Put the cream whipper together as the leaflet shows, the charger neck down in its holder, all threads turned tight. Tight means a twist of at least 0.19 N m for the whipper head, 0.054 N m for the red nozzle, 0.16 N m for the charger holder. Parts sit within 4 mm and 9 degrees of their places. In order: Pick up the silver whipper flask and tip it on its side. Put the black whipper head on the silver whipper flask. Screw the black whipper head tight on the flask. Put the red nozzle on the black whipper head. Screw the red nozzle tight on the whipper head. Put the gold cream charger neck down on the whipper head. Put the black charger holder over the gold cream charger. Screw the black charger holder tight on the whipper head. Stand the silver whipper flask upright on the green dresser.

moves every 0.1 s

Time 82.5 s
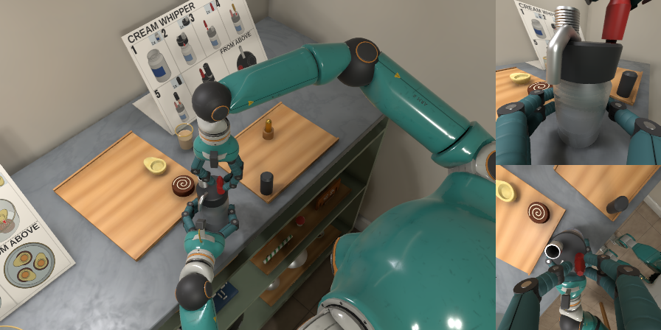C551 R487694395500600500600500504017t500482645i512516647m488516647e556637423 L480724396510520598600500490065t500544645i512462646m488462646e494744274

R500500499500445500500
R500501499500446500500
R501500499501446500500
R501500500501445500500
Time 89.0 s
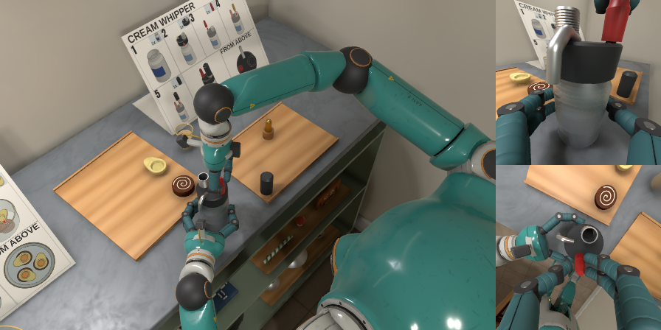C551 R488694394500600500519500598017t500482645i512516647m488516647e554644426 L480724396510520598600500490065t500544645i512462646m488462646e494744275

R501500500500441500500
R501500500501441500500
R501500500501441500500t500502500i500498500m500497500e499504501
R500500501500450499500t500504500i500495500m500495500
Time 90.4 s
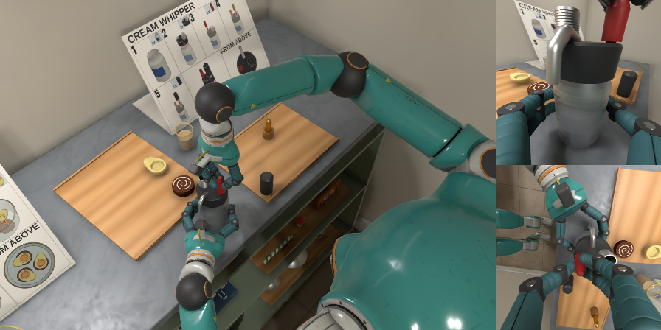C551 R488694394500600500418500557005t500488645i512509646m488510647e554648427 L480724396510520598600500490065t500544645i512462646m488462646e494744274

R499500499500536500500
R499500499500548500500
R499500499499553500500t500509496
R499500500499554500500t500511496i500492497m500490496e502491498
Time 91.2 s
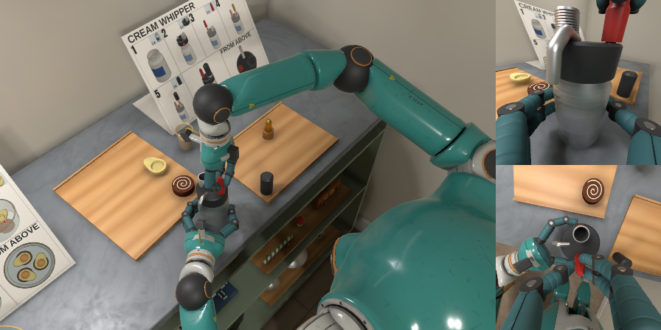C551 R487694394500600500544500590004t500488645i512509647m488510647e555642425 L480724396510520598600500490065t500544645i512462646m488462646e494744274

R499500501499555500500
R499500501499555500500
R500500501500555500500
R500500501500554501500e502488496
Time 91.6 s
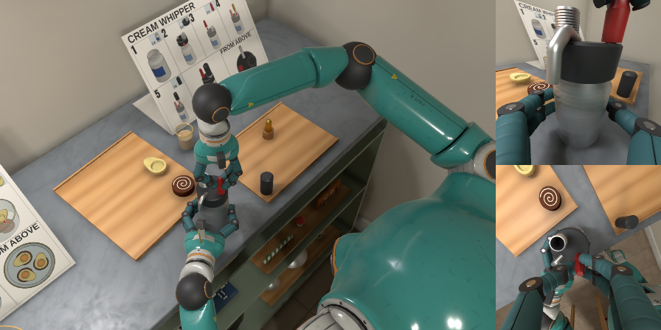C551 R487694395500600500598499520004t500488645i512509646m488509647e555640424 L480724396510520598600500490065t500544645i512462646m488462646e494744274

R500500501500554501500
R500500501500555500500
R500500501499554500500
R500500501499554501500
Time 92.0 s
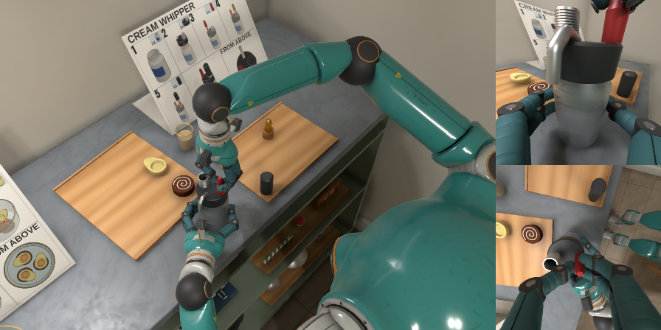C551 R487694395500600500582500442004t500488645i512509646m488509647e556635423 L480724396510520598600500490065t500544645i512462646m488462646e494744274

R501500501500554501500
R501500501500554500500
R500500500500549500500
R500499500500542500500
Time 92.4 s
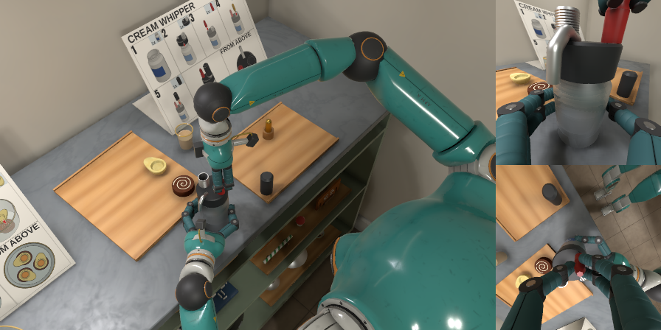C551 R488694395500600500520500402004t500488645i512509646m488509647e557632421 L480724396510520598600500490065t500544645i512462646m488462646e494744274

R500499500500535500500t500512495i500492497m500491496e502490493
R500500500500529500500t500509496i500495498m500492497
R500500500500522500500t500510496i500494498
R500500501500517501500t500511495i500493497m500491496
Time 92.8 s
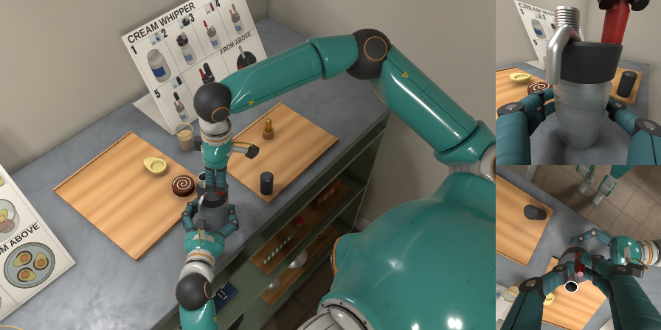C551 R488694395501600500480500402004t500488645i512509646m488510647e558628419 L480724396510520598600500490065t500544645i512462646m488462646e494744274

R500500500500510501500t500512495i500492497m500489496
R500500500500504500500t500513494m500489495
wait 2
Rt500508497i500495498m500493497
Rt500501500i500499500m500499500
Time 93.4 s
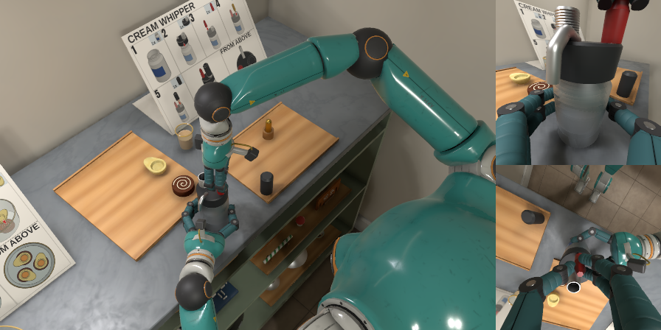C551 R488694395500600500474500403006t500487646i512509647m488511647e558628419 L480724396510520598599500490065t500544645i512462646m488462646e494744274

Rt500499500i500501500m500501500
Rt500498500i500503500m500502500
Rt500497500i500504500m500503500
Rt500494500i500509500m500508500
Rt500494500i500509500m500508500
Rt500497500m500505500
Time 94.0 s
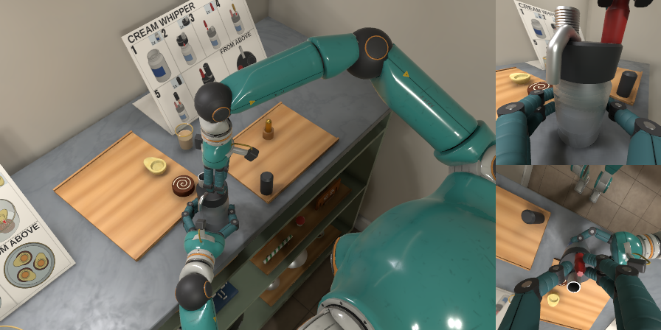C551 R488694395500600500474500404016t500483646i512515647m488516647e558628419 L480724396510520598599500490065t500544645i512462646m488462646e494744274

Ri500503500
Rm500500499
Ri500499500
R500499500
R500493500
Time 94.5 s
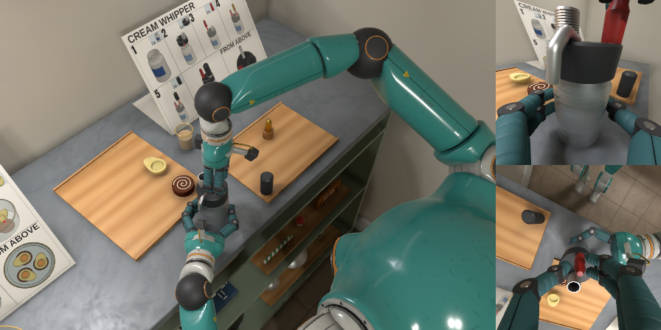C551 R488694395500600500474500404021t500481646i512519646m488519646e558628419 L480724396510520598600500490065t500544645i512462646m488462646e494744274

R500481500
R502475508500496500500
R508479527500487500500
R514488544500478500500
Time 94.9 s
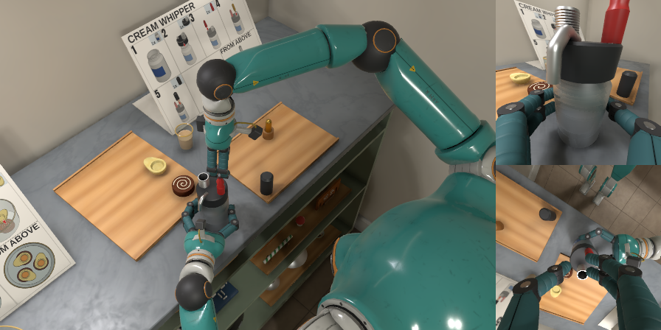C551 R489685400500600500482500402021t500481646i512518646m488519646e561625421 L480724396510520598600500490065t500544645i512462646m488462646e494744274

R517496555500473500500
R519503558500470499500
R520509556501470499500
R522515555501469500500
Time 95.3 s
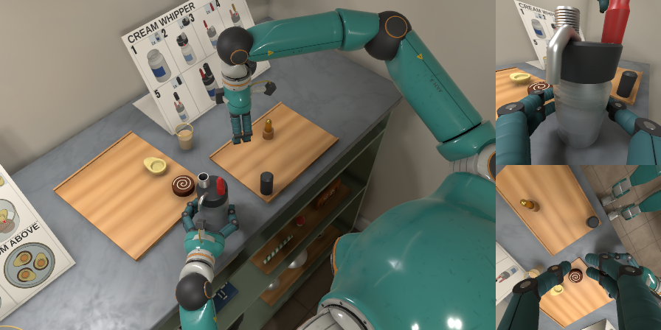C551 R497686425500600500525500403021t500481646i512518646m488519646e571630435 L480724396510520598600500490065t500544645i512462646m488462646e494744274

R524521551500469500500
R525526550500470500500
R525529549501470500500
R524529547501470500500
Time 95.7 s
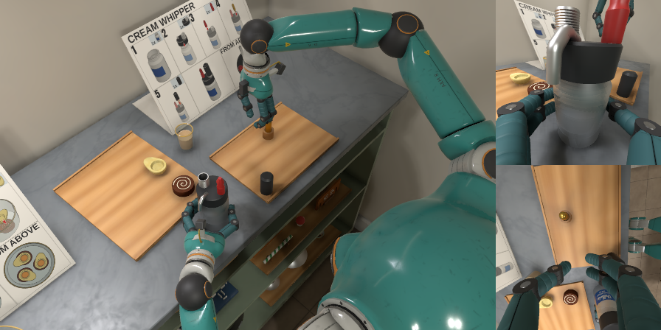C551 R508697446500600500565500424021t500481646i512518646m488519646e582638447 L480724396510520598600500490065t500544645i512462646m488462646e494744274

R524528545501471499500e522517517
R521525540501474499500e518515513
R516519530500481500500e513513510
R510511519500488500500e509506505
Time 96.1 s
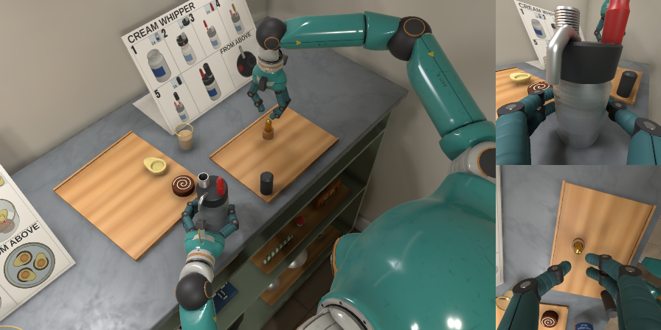C551 R517707463500600500588500453021t500481646i512518646m488519646e590645454 L480724396510520598600500490065t500544645i512462646m488462646e494744274

R505506509
R501502502501498500500
hold
R499500500500500500500
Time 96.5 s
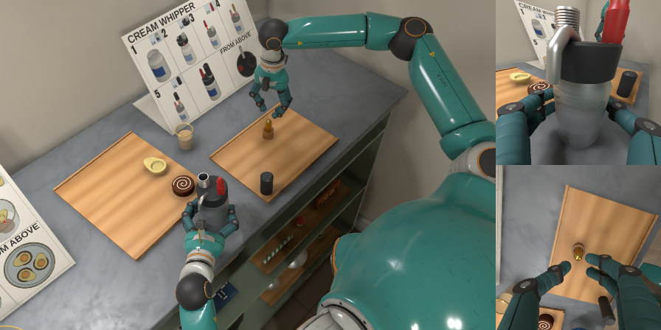C551 R518709466500600500591500458021t500481646i512518646m488519646e591645454 L480724396510520598600500490065t500544645i512462646m488462646e494744274

hold
hold
R500508499
R499517499
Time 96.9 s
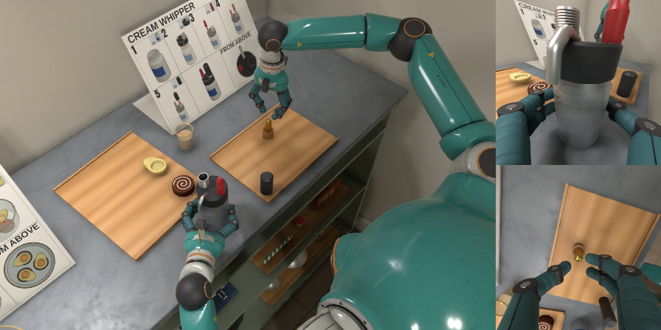C551 R518711466500600500591500458021t500481646i512518646m488519646e591646454 L480724396510520598600500490065t500544645i512462646m488462646e494744274

R499523499
R499525499t500505500i500496500m500497500
R500521500i500495500m500496500
R500515500t500506500i500495500
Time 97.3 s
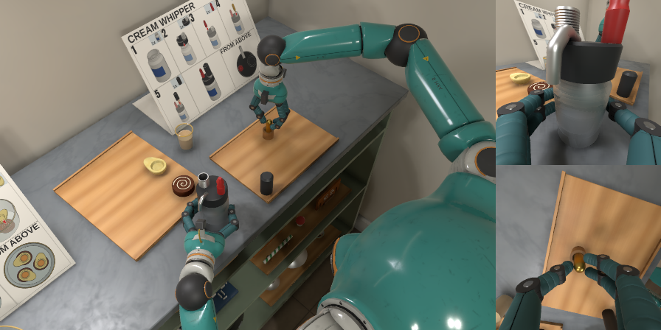C551 R518720465500600500591500458014t500485646i512515647m488516646e590651455 L480724396510520598600500490065t500544645i512462646m488462646e494744274

R500508500t500505500i500495500m500496500
Rt500501500i500496500m500496500
Rt500502499i500499500m500499500
Rt500505498i500497499m500498499
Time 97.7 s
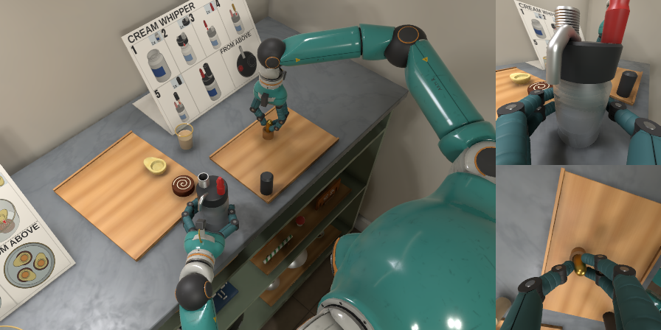C551 R518722465500600500591500458011t500486646i512513647m488514647e590651456 L480724396510520598600500490065t500544645i512462646m488462646e494744274

Rt500507497i500497498m500498499
Rt500507497i500496498m500496498
R500498500t500506498
R499487500500498500500
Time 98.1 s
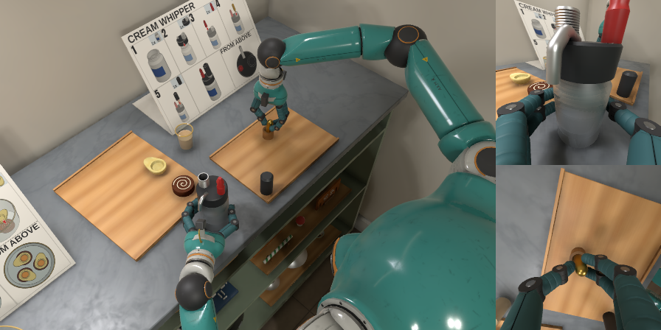C551 R518722465500600500591500458009t500488645i512513646m488514646e590651456 L480724396510520598600500490065t500544645i512462646m488462646e494744274

R499473499500495500500m500496499
R497459495500492500500
R494451490500489500500
R487453477500486500500
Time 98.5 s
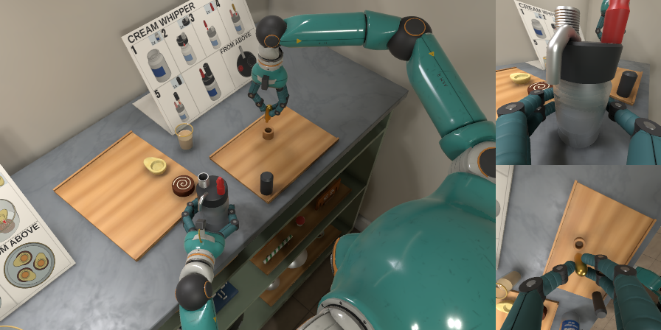C551 R516703462500600500596500471009t500488645i512513646m488515646e590645454 L480724396510520598600500490065t500544645i512462646m488462646e494744274

R481460464500484499500
R477466458500483499500
R476468456500483500500e476482481
R476469456500483500500e476484479
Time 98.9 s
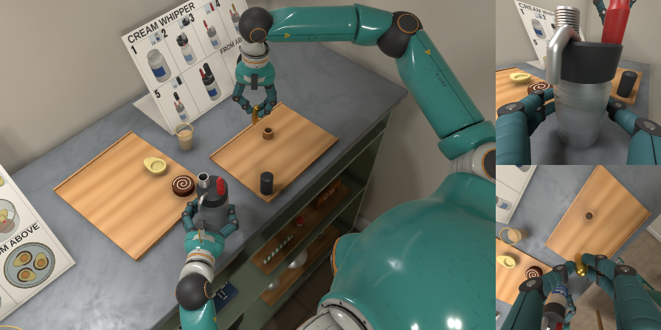C551 R506687444500600500600500496009t500488645i512513646m488515646e581637446 L480724396510520598600500490065t500544645i512462646m488462646e494744274

R476470455500483500500e473485476
R474473455500483500500
R473476454500483500500
R469482453500482500500
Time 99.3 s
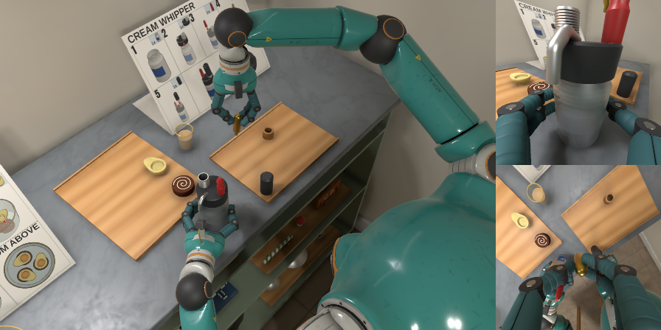C551 R495676423500600500597500522009t500488645i512513646m488515646e569632435 L480724396510520598600500490065t500544645i512462646m488462646e494744274

R467490453500482500500
R466497455500483500500
R467500459500485500500
R474502468500489500500
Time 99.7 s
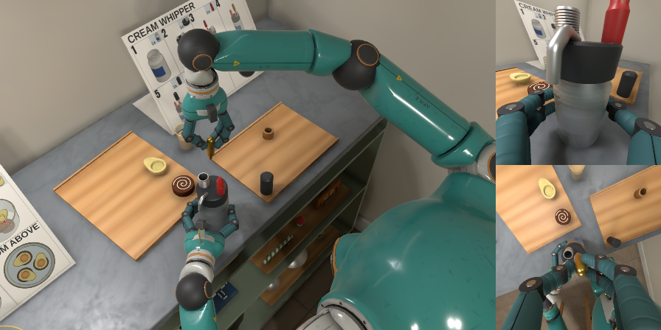C551 R481675404501600500589499545009t500488645i512513646m488515646e554633417 L480724396510520598600500490065t500544645i512462646m488462646e494744274

R482501478500492500500
R491501491500496501500
hold
R500500501
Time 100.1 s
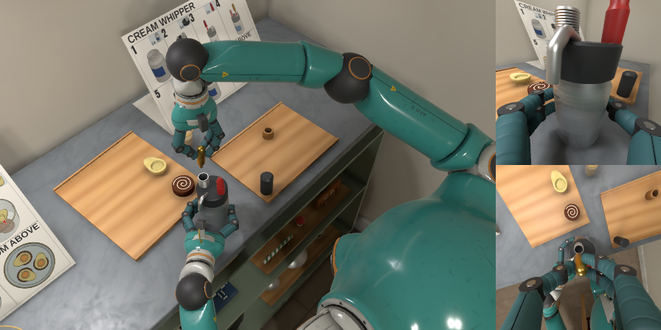C551 R477675401500600500587500550009t500488645i512513646m488515646e549635410 L480724396510520598600500490065t500544645i512462646m488462646e494744274

hold
R500502500
R499511499501500497500
R498520499502500495500
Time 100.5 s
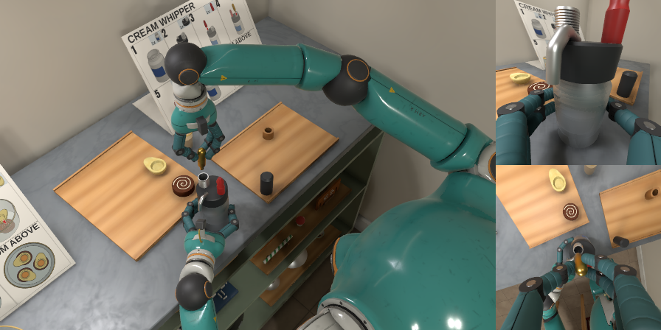C551 R477678400503600501587497550009t500488645i512513646m488515646e548636409 L480724396510520598600500490065t500544645i512462646m488462646e494744274

R498526499501500496500
R500526500
R500521500
R500514501
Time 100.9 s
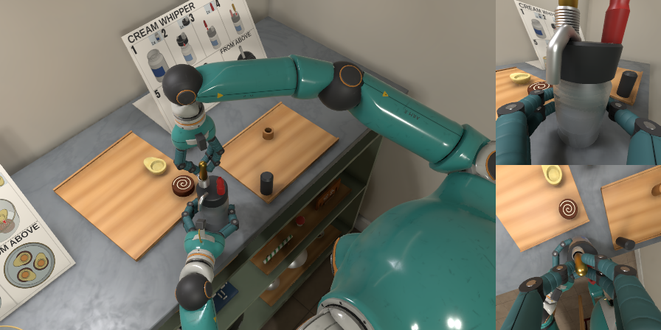C551 R477687400505600502587495550009t500488645i512513646m488515646e547640411 L480724396510520598600500490065t500544645i512462646m488462646e494744274

R500510501
R500508500
R500505500
hold
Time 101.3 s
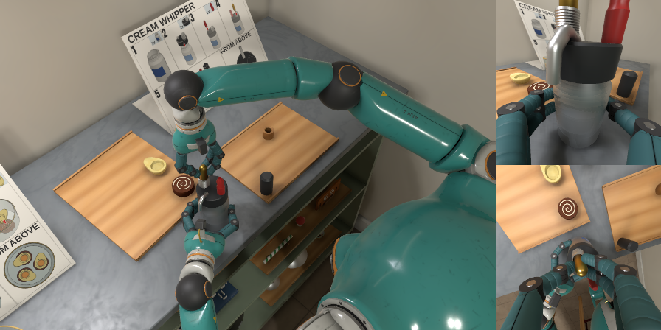C551 R477690400505600502587495550009t500488645i512512646m488515646e547642412 L480724396510520598600500490065t500544645i512462646m488462646e494744274

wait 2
Rt500503499i500498499m500498499
Rt500499500i500500501m500499500
Rt500498500i500502500m500502500
Rt500497500i500503500m500503500
Rt500497500i500504500m500504500
Rt500494500i500505500m500505500
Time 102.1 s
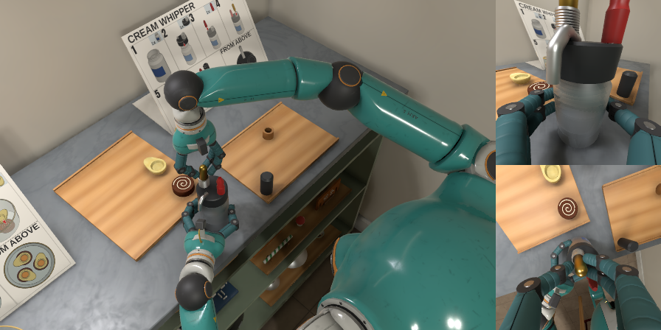C551 R477691400505600502587495550015t500484646i512515647m488517646e547642412 L480724396510520598600500490065t500544645i512462646m488462646e494744274

Rm500502500
Rt500497500
hold
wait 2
R499499500
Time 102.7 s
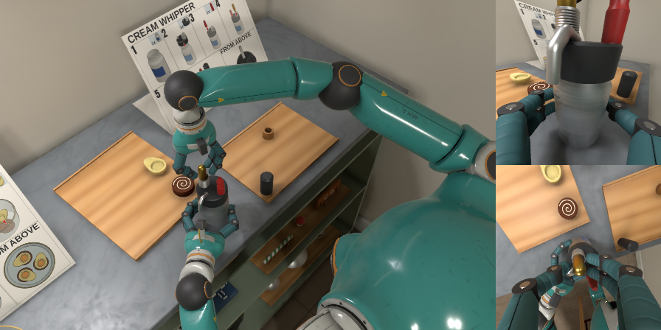C551 R477691400505600502587495550023t500480646i512519647m488519646e547642412 L480724396510520598600500490065t500544645i512462646m488462646e494744274

R499493500
R500482500499500502500
R509477504499494504500t500492500i500508500m500508500
R524480511499483503500t500486500i500514500m500514500
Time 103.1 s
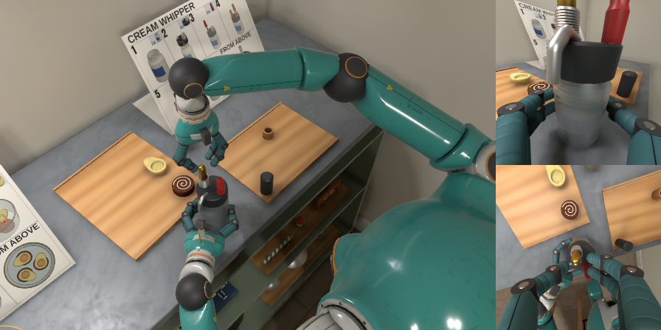C551 R478684401502600501585498553025t500478646i512520647m488521646e550638414 L480724396510520598600500490065t500544645i512462646m488462646e494744275

R538487517499473502500
R546495520499467501500e542490547
R549502521499463500500m500503500
R550509522500460499500
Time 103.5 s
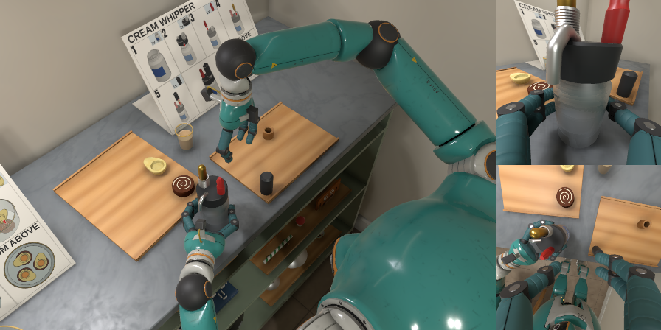C551 R497681409499600500552500585050t500466646i512533647m488533647e567634434 L480724396510520598600500490065t500544645i512462646m488462646e494744274

R543521520500458499500
R534535516500456499500
R524544511500458498500
R514547508500463499500
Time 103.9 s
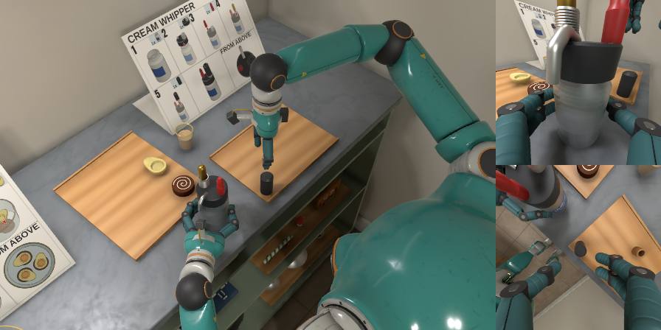C551 R513697417500600500484500599050t500466646i512533647m488533647e579644448 L480724396510520598600500490065t500544645i512462646m488462646e494744274

R508541505500471499500
R505531503500479500500e503515506
R503518502500488500500
R501507501
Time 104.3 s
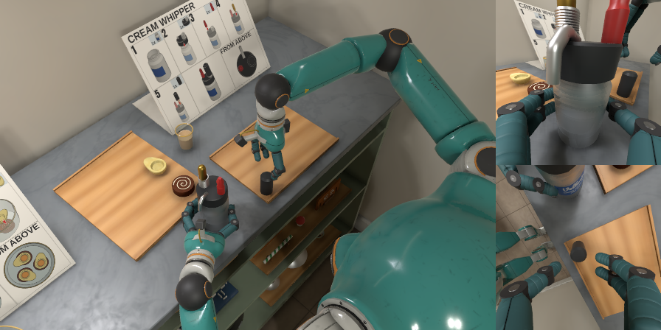C551 R515709418500600500458500591050t500466646i512533647m488533647e581651452 L480724396510520598600500490065t500544645i512462646m488462646e494744274

R500502500500499500500
hold
hold
R500508500t500505500i500495500m500495500
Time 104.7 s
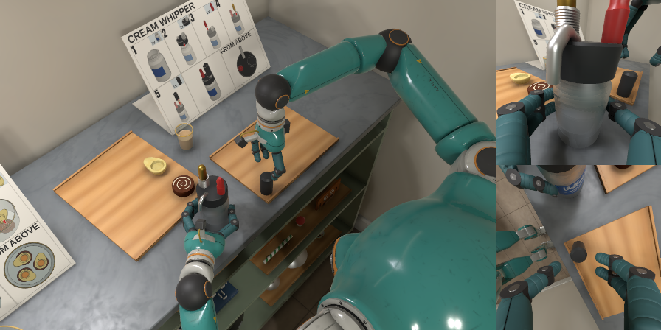C551 R515709418500600500458500591050t500466646i512533647m488533647e581651452 L480724396510520598600500490065t500544645i512462646m488462646e494744274

R500516500
R499521500t500502500i500499500m500499500
R499521500t500505499i500497500m500497500
R500519500t500504500i500496500m500497500
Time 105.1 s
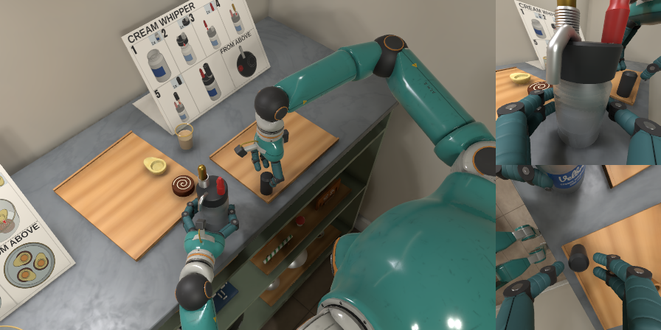C551 R515718418500600500458500591041t500471645i512529647m488529647e581656453 L480724396510520598600500490065t500544645i512462646m488462646e494744274

R500514500t500512500i500488500m500488500
R500507500t500511500i500488500m500488500
Rt500502499i500498499m500498499
Rt500504498i500496498m500499499
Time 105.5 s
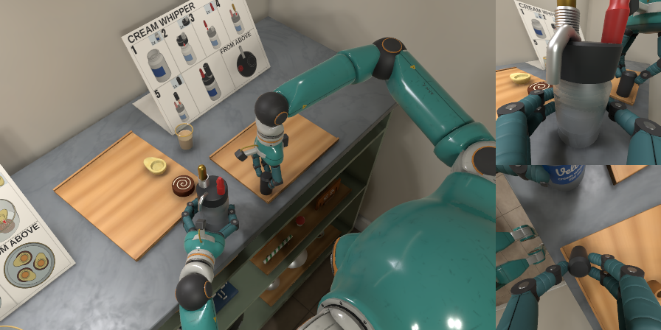C551 R515721418500600500458500591028t500477646i512522647m488521647e581658453 L480724396510520598600500490065t500544645i512462646m488462646e494744274

Rt500508496i500494497m500497498
Rm500495498
R500500500t500508498m500494499
R500498500i500493498m500495499
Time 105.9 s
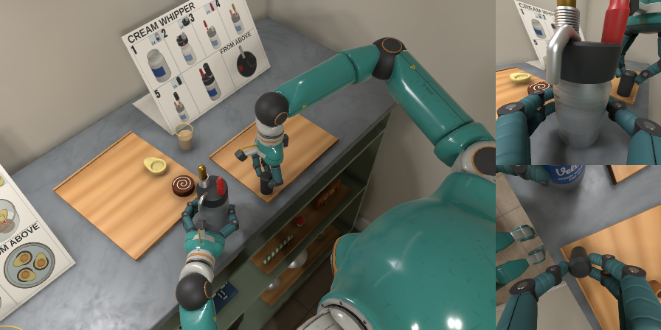C551 R515721418500600500458500591026t500479645i512522646m488521646e581658453 L480724396510520598600500490065t500544645i512462646m488462646e494744274

R500489500500498500500
R500477500500496500500t500504499i500495499m500497499
R499463500500493500500
R498453499500489500500
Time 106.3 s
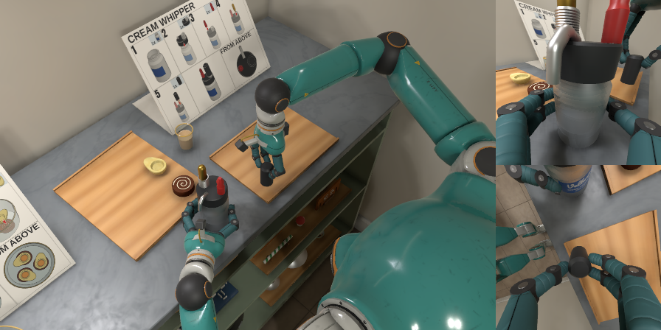C551 R515711418500600500452500588026t500479645i512522646m488521646e581653452 L480724396510520598600500490065t500544645i512462646m488462646e494744274

R495448497500486500500
R491447495500483499500e492473487
R488447493501480499500
R486449491501479500500
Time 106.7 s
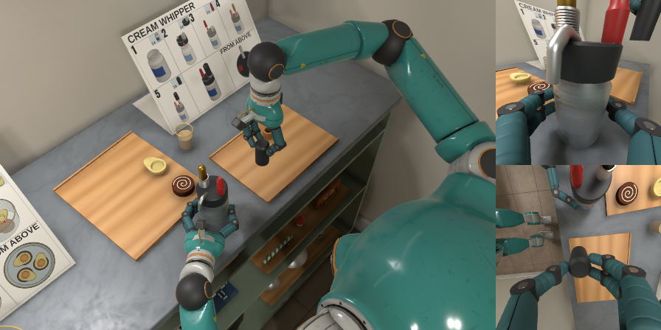C551 R511685415500600500429500570026t500479645i512522646m488521646e578642447 L480724396510520598600500490065t500544645i512462646m488462646e494744275

R479453489500477500500e480476476
R471459486500475500500e475475468
R461474482500475500500e464486463
R454488480501476500500e460495458
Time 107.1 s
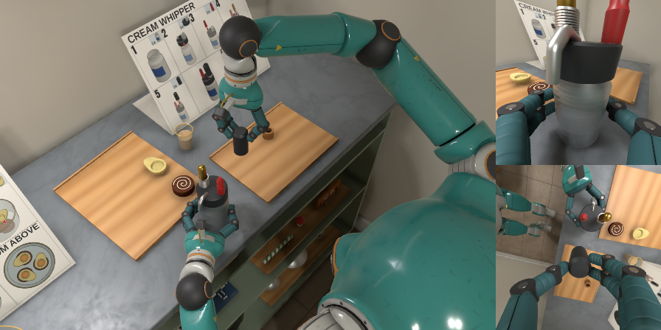C551 R500671409500600499410500544026t500479645i512522646m488521646e567634434 L480724396510520598600500490065t500544645i512462646m488462646e494744274

R452498481501478500500t500506498i500494499
R456500482501481500500t500507498m500496499
R466501486501486501500t500508497i500493498
R477502491501490501500i500492498m500495499
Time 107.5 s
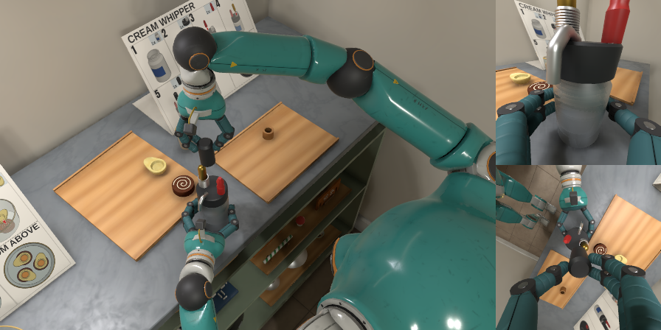C551 R480670401501600500401501516026t500479645i512522647m488521646e551635414 L480724396510520598600500490065t500544645i512462646m488462646e494744275

R488502497t500507498i500493498
Rt500505499i500494499m500496499
R499500501500500501500
hold
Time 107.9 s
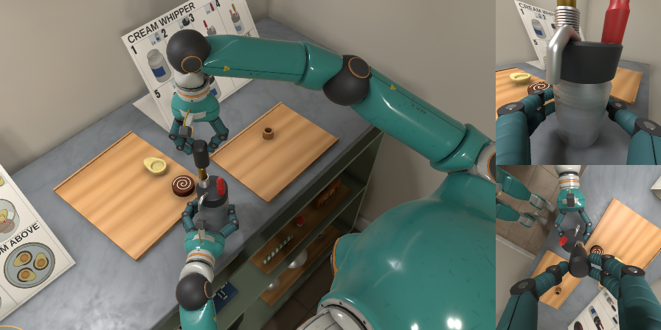C551 R478670400500600500401500513026t500479645i512522647m488521646e548636409 L480724396510520598600500490065t500544645i512462646m488462646e494744274

R500501500m500497499
R499509500499500500500
R499519501498500501500
R499524502
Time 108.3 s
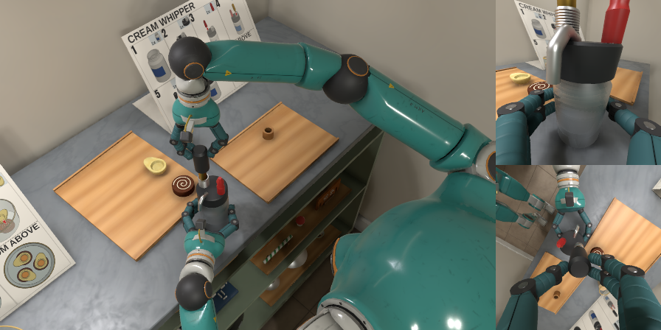C551 R478676401499600499401499513026t500479645i512522647m488521646e549638413 L480724396510520598600500490065t500544645i512462646m488462646e494744274

R499524501
R499520500
R500514500
R500510500
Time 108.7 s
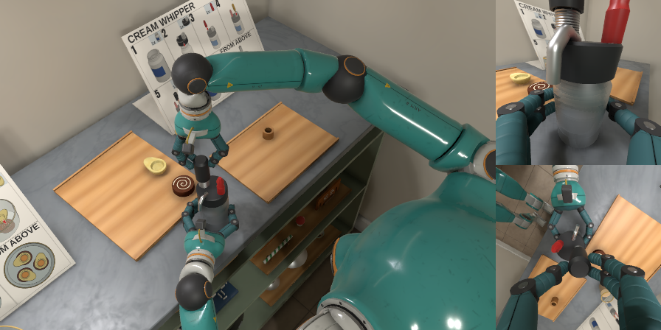C551 R478684401499600498401499513026t500479645i512522647m488521646e549642417 L480724396510520598600500490065t500544645i512462646m488462646e494744274

R500508501
R500505501
hold
Rt500507498i500494498m500496499
Rt500506498
R499501499500502500500t500508498i500493498
